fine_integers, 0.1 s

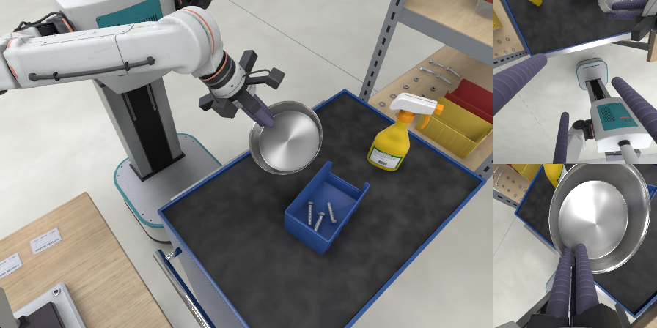R 676 24 207, 26 49 -83, 96 -21 18, 10. L 568 171 415, 0 0 -100, 0 -100 0, 116. Camera 1032 -317 706, -47 38 -80, 64 77 -1
67560,2443,20732,-21498,-18255,-7873,1010,56788,17053,41496,31411,-3,-28,11600

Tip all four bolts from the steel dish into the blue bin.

65927,990,20699,-22386,-19705,-7036,0,56797,17063,41497,31414,-3,-2,11600
